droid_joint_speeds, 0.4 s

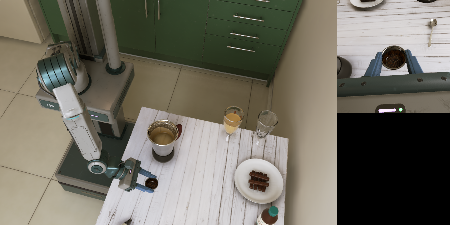R joints -32 48 7 114 108 43 19, 397 459 111, -8 81 -58, 99 10 0, 45. Torso joints 546. Camera 862 646 1259, -57 -15 -81, -26 97 0

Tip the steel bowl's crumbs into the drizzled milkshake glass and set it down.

[-0.25, -0.18, 0.12, -0.26, -0.72, -0.07, 0.69, 0.68, 0.000]
